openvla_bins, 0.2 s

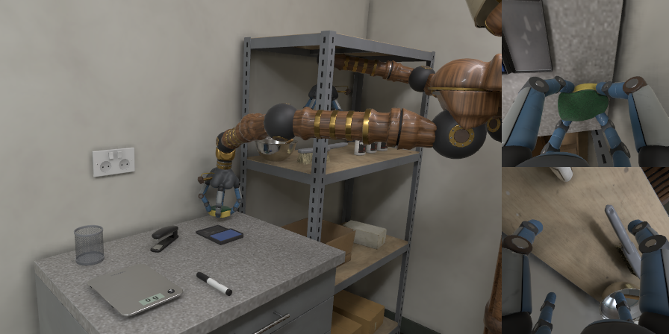R 323 -203 1800, -3 98 21, -72 12 -69, 195, tips 0 -110 179, 109 0 179, 0 109 179, -109 0 179. L -127 171 1587, -12 95 30, -99 -12 -2, 64, tips 0 40 178, 41 1 177, -1 -43 178, -42 -1 178. Camera 1417, 3 -98 -21

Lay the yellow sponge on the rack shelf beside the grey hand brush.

128 128 128 128 128 128 255 128 128 128 128 128 128 128 128 128 128 128 128 130 113 120 128 128 128 64 128 128 128 127 128 128 128 128 128 128 128 128
